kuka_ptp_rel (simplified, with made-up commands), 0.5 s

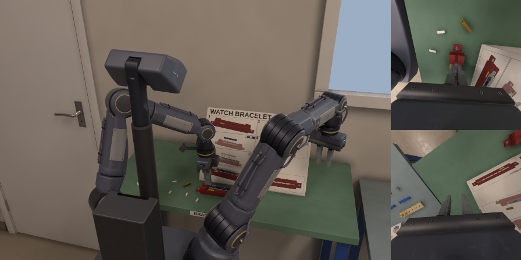R joints 32 8 7 77 -19 87 -1, 383 -473 180, 0 0 -100, 41 91 0, 23. L joints -42 34 4 100 -16 60 -34, 348 -66 52, 0 -5 -100, 100 0 0, 5. Torso joints 483. Base. Camera -766 -379 887, 84 27 -47, 29 -96 -3

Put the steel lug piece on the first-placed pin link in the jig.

L: PTP_REL {A1 0.17, A2 0.69, A3 -0.14, A4 0.81, A5 -0.31, A6 -1.50, A7 0.21}
L: GRIP(0.4)
